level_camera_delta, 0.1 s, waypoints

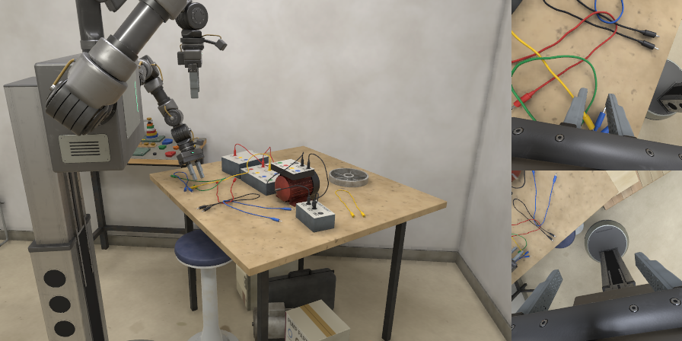R -181 185 1225, 0 100 0, 10 0 -99, 110. L -256 635 1701, 37 85 -36, -70 0 -72, 29. Base. Camera 709, 0 34 94, 100 0 0

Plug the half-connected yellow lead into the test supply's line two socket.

R500500500 L507554492500500500500 B500500500
